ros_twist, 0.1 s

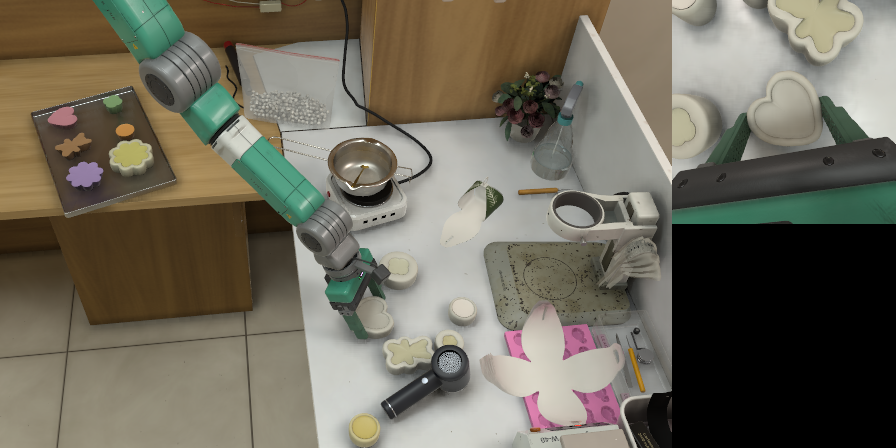R 456 -332 22, 37 -21 -91, -50 -86 0, 82. Base. Camera 254 -1142 1248, 10 64 -76, 99 -13 2

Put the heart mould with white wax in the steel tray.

twist: {linear: {x: 0.000, y: 0.000, z: 0.060}, angular: {x: 0.00, y: 0.00, z: 0.00}}
gripper: {position: 0.076}
cmd_vel: {linear: {x: 0.000, y: 0.000}, angular: {z: 0.00}}
